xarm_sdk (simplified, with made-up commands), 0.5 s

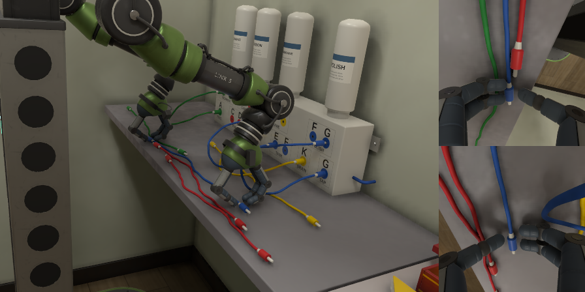R 269 -271 7, 3 -12 -99, 100 -1 4, 20, tips 0 -19 129, 12 18 130, -12 18 130. L 212 172 6, 2 13 -99, -99 -15 -4, 15, tips 0 17 128, 12 -15 130, -12 -16 130. Base. Camera -187 -974 436, 46 82 -34, 89 -46 9
right.set_servo_cartesian([269.0, -271.4, 6.7, 177.9, 6.9, 89.4])
right.set_gripper_position(132)
right.move_thumb(0.0, -18.7, 129.5)
right.move_index(11.5, 17.9, 130.2)
right.move_middle(-11.5, 18.1, 130.3)
left.set_servo_cartesian([211.6, 171.6, 6.4, -177.9, 7.2, -80.8])
left.set_gripper_position(101)
left.move_thumb(0.0, 16.6, 128.4)
left.move_index(11.5, -15.2, 130.0)
left.move_middle(-11.5, -15.6, 129.9)
base.move(0.0, 0.0, 0.0)

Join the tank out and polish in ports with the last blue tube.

right.set_servo_cartesian([269.1, -271.3, -0.7, 178.0, 6.9, 89.4])
right.set_gripper_position(136)
right.move_thumb(0.0, -18.9, 129.4)
right.move_index(11.5, 18.4, 130.1)
right.move_middle(-11.5, 18.4, 130.2)
left.set_servo_cartesian([208.9, 163.2, -0.7, -178.0, 7.2, -80.9])
left.set_gripper_position(115)
left.move_thumb(0.0, 17.9, 129.2)
left.move_index(11.5, -16.2, 130.6)
left.move_middle(-11.5, -16.4, 130.3)
base.move(-0.1, 0.0, 0.0)
